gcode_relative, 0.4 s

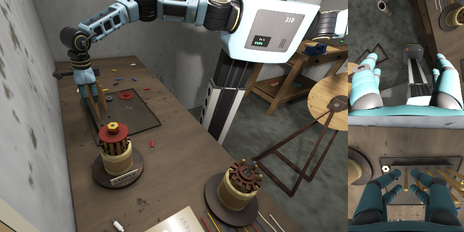R 236 -718 980, 1 0 -100, -88 -47 0, 18, tips 19 -17 131, 19 17 131, -19 17 131, -19 -17 131. L 421 150 1259, 0 0 -100, 0 -100 0, 112, tips 19 66 131, 19 -66 131, -19 -66 131, -19 66 131. Base. Camera 819 -469 1390, -76 13 -63, 7 99 11

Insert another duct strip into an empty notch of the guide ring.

T1 G91 G1 X0.0 Y0.0 Z0.0 A0.0 B0.0 C0.0 S2.9
T1 M100 (thumb) 0.0 9.2 0.0
T1 M100 (index) 0.0 -8.7 0.4
T1 M100 (middle) 0.0 -8.3 0.0
T1 M100 (ring) 0.0 6.4 -0.8
